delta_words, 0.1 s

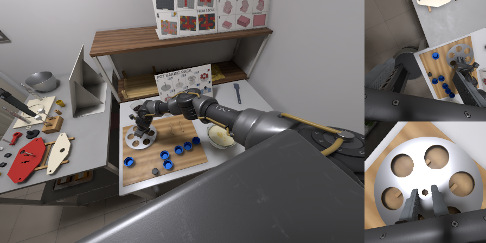R -276 724 418, -37 92 13, 33 0 95, 23. L -448 269 166, 0 100 0, 31 0 95, 110. Base. Head -26 54. Camera 1511, 0 81 58, 100 0 0

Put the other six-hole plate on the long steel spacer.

R right 10 up 31 away 2 cw 1 close 23 L right 0 B500500500
